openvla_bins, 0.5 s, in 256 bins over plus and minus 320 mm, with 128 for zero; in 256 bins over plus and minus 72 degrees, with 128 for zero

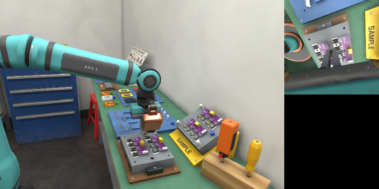R 10 148 776, -3 93 37, 97 -6 23, 8. Base. Camera 497, 3 -93 -36

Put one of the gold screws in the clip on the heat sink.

137 137 119 129 123 127 14 128 128 128
